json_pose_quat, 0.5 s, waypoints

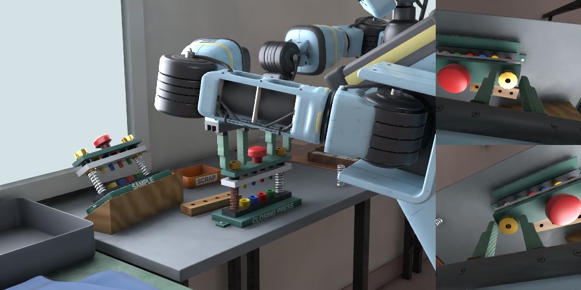R 458 -137 134, 0 2 -100, 34 94 1, 38. L 488 17 136, -2 -1 -100, 33 94 -1, 38. Base. Camera -260 1271 518, 52 -82 -23, -85 -53 -2
{"right": {"position": [0.458, -0.137, 0.134], "rotation": [0.004, -0.173, -0.985, -0.008], "gripper": 0.038}, "left": {"position": [0.488, 0.017, 0.136], "rotation": [0.007, -0.167, -0.986, 0.006], "gripper": 0.038}, "base": [0.000, 0.000, 0.000]}

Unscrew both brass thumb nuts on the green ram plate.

{"right": {"rotation": [0.006, -0.412, -0.911, -0.008]}, "left": {"rotation": [0.005, -0.405, -0.914, 0.007]}}
